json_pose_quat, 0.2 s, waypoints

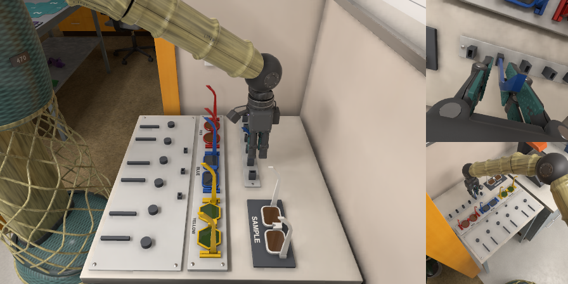R 898 60 63, 3 1 -100, -31 95 0, 24. Base. Camera 990 -554 592, -26 72 -64, 94 34 0
{"arm": {"position": [0.898, 0.060, 0.063], "rotation": [0.018, -0.157, 0.987, 0.003], "gripper": 0.024}, "base": [0.000, 0.000, 0.000]}

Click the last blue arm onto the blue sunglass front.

{"arm": {"gripper": 0.000}}
